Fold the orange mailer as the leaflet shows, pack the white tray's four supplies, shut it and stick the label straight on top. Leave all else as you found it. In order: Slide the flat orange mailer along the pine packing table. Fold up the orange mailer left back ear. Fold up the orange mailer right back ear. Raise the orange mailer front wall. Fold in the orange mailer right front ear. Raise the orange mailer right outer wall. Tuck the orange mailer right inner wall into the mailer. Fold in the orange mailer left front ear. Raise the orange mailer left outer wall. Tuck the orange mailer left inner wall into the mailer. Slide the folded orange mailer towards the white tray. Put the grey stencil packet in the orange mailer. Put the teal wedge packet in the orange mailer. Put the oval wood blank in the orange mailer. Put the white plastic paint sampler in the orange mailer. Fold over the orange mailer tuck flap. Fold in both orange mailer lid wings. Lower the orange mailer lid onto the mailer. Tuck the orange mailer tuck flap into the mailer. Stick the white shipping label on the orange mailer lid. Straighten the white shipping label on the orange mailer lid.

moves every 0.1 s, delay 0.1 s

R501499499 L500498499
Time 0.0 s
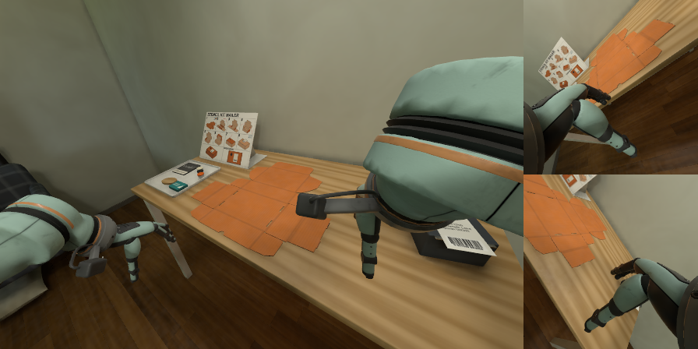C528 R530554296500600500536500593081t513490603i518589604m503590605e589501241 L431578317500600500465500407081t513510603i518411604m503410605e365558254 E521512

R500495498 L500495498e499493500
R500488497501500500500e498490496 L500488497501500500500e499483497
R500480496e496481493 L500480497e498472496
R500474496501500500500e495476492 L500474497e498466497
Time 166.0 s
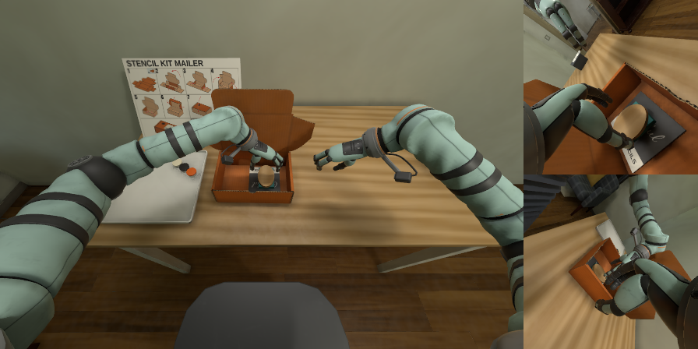C554 R544597327494596526401492507030t513518604i518561605m503561605e617580266 L498611341499600506400500499070t513502605i518420606m504419605e414570300 E500546

L441480499501482500500
L433493499502477500500
L431498500502476500500
L432500500502476501500
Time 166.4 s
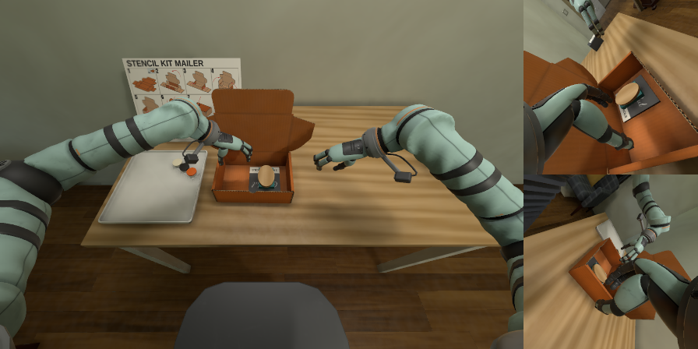C554 R544596327494596526401492507030t513518604i518561605m503561605e617580267 L471607342497600509405501467070t513502605i518420606m504419605e392564288 E500546

L433500500501476501500
L434501501501476501500
L438509509501476502500
L446520519501476502500
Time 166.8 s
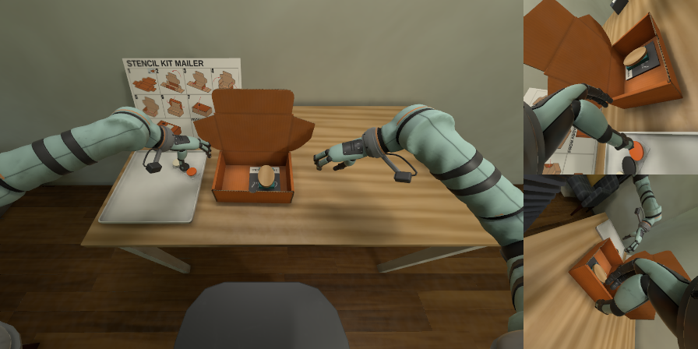C554 R544596327494596526401492507030t513518604i518561605m503561605e617580267 L442609344492599509424500435070t513502605i518420606m504419605e377559273 E500546

L458535525501479501500
L471543525501484501500
L486531515501491501500
L497513505
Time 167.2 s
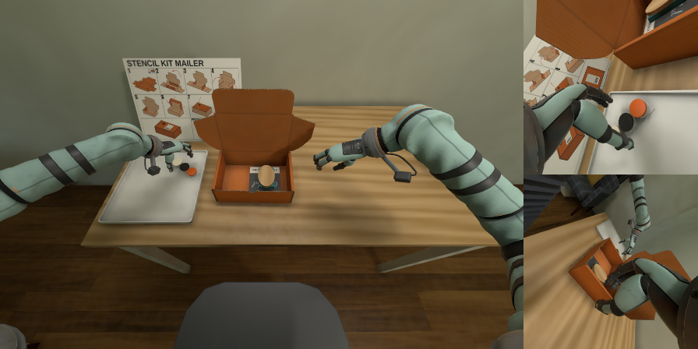C554 R544596327494596526401492507030t513518604i518561605m503561605e617580267 L428624353490599508442500419070t513502605i518420606m504419605e378566271 E500546

L501503500
hold
hold
hold
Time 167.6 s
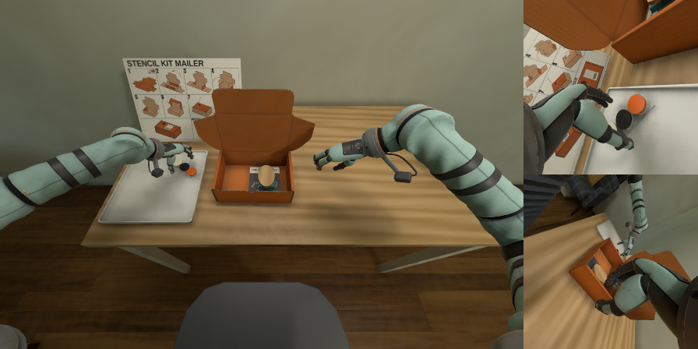C554 R544596327494596526401492507030t513518604i518561605m503561605e617580267 L428625354489599508442500419070t513502605i518420606m504419605e378567272 E500546

L501508501500499500500t500499500i500502500m499503500
L502517502500498500500t500494500i500508500m499508500
L502517501t500490500i500510500m500510500
L501512500t500498500i500501500m500501500
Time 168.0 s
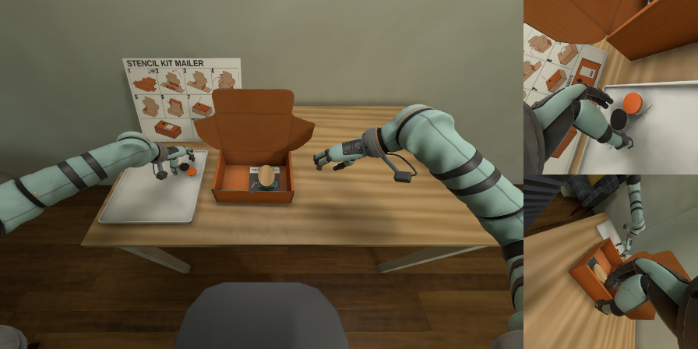C554 R544596327494596526401492507030t513518604i518561605m503561605e617580267 L429631354489599508443500418059t513497605i518426606m503426605e380571273 E500546

L500506499t500492500i499504500m500502500
Lt500500499i500502500m500503500
Lt500498500
Lt500501500i500499500m500501500
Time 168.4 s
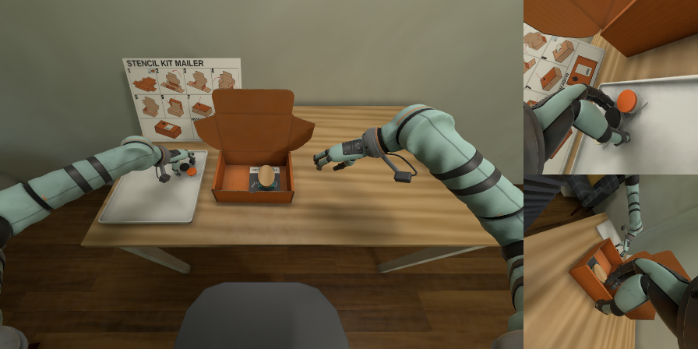C554 R544596327494596526401492507030t513518604i518561605m503561605e617580267 L429633354489599508443500418052t513493605i518429606m503429605e381572273 E500546

Lt500494500i500504500m500502500
Lt500497500m500505500
Li500504500
Lt500496500i500505500m500505500
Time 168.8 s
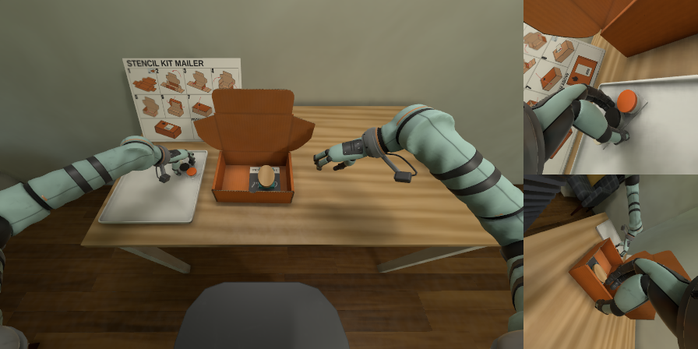C554 R544596327494596526401492507030t513518604i518561605m503561605e617580267 L429633354489599508443500418045t513490605i518432606m503433605e381572273 E500546

Li500505500m500505500
Li500505500m500505500
Lt500496500i500506500m500505500
Lt500496500i500506500m500505500
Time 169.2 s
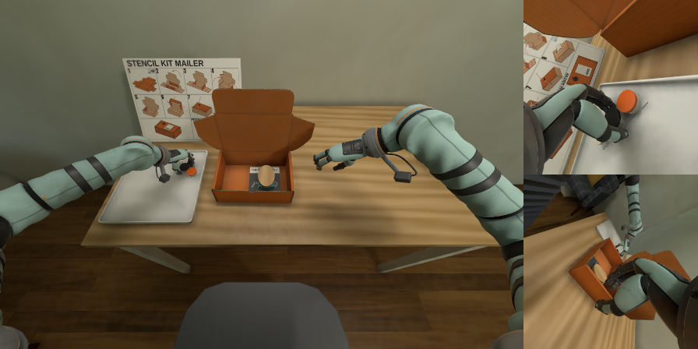C554 R544596327494596526401492507030t513518604i518561605m503561605e617580267 L429633354489599508443500418036t513487605i518438606m503438605e381572273 E500546

Lt500495500i500506500m500505500
Lt500495500i500507500m500505500
Lt500498500i500502500m500505500
Lt500495499i500504499m500501499
Lt501487497i500508497m500503498
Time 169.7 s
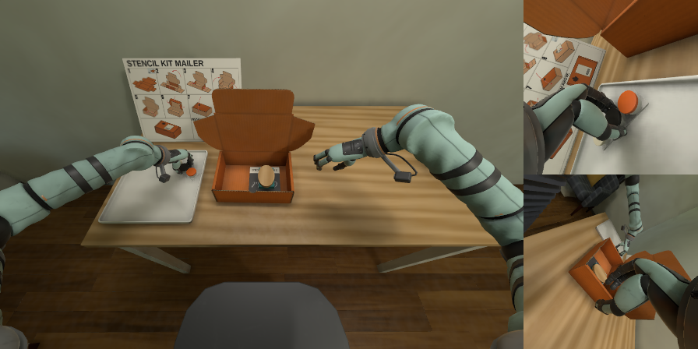C554 R544596327494596526401492507030t513518604i518561605m503561605e617580267 L429633354489599508443500418029t513484605i518442606m503443606e381572273 E500546

Lt501480495i499512496m500505498
Lt502479494i499513496m500506498
Lt501486497i499509498m500505499
hold
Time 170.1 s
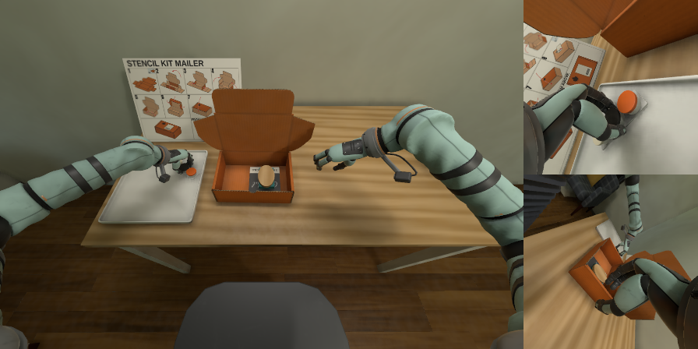C554 R544596327494596526401492507030t513518604i518561605m503561605e617580267 L429633354489599508443500418026t513482604i517443605m503443606e381572273 E500546

Lm501505498
hold
L500494499
L500488499
L501479500
L501474499
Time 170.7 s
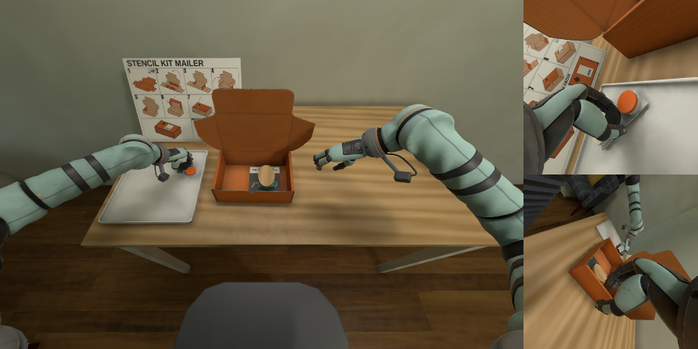C554 R544596327494596526401492507030t513518604i518561605m503561605e617580267 L429630354489599508443500418026t513482604i517443605m504443605e380569273 E500546

L500482499
L500493499
hold
hold
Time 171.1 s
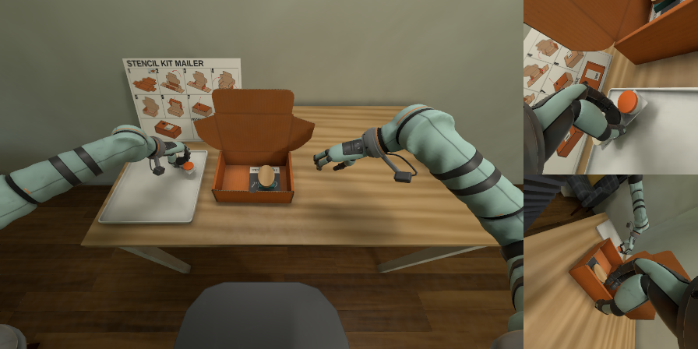C554 R544596327494596526401492507030t513518604i518561605m503561605e617580267 L429624354489599508443500418026t513482604i517443606m504443605e379567273 E500546

L509477488499510500500
L519458476499521500500
L529458471499526499500t501485496i500510497m500506498
L539467472498528498500t501483496i500511497
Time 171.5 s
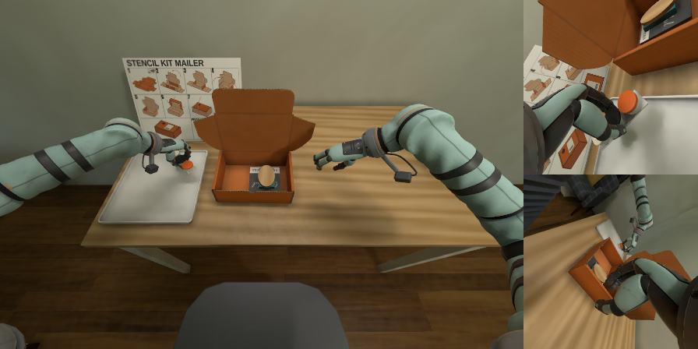C554 R544596327494596526401492507030t513518604i518561605m503561605e617579267 L435613348491599510428500431026t513482604i517443606m504443605e376559271 E500546

L549481482498529499500t502481495i500513496m500507498
L558493492499529500500
L561498497500529500500
L559501498501529500500t502483496i499511497
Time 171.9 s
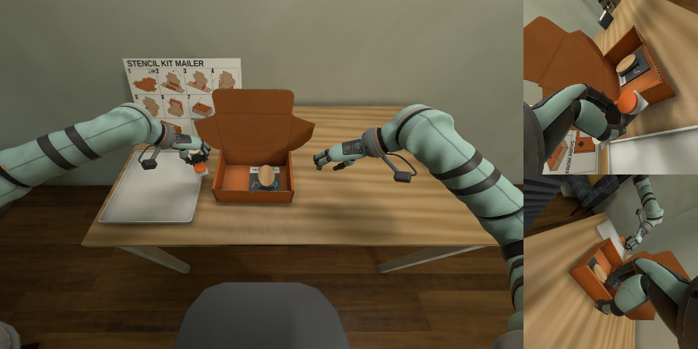C554 R544596327494596526401492507030t513518604i518561605m503561605e617580267 L457607342496599511405499468025t513482604i519444605m503443605e386562283 E500546

L549516498501525499500t502481495i499512496
L535533499502520499500
L518548499502511500500
L504553500501503500500
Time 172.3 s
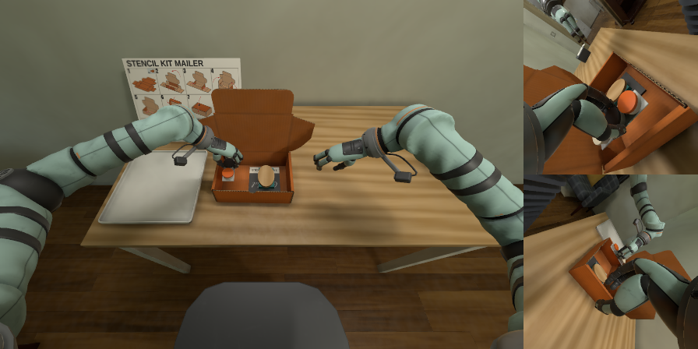C554 R544596327494596526401492507030t513518604i518561605m503561605e617579267 L476618342500599513400500502025t513482604i519444605m503443605e399574290 E500546

L498540500
L498523499
L499509498
L499501499t502484496i499510497m500506498
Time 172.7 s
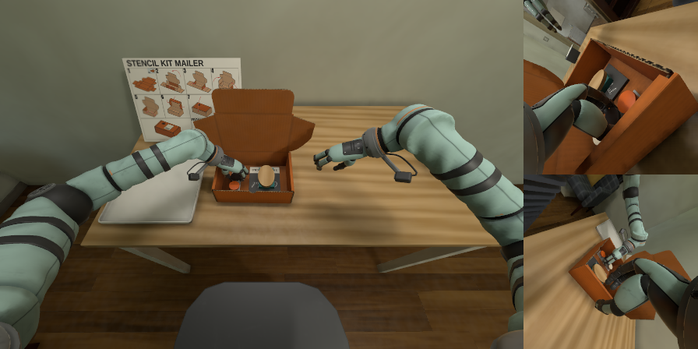C554 R544596327494596526401492507030t513518604i518561605m503561605e617579267 L477633342500599513400500503025t513482604i519444605m503443605e402580288 E500546

Lt502487497i499508498m500505498
hold
hold
Lt501486497
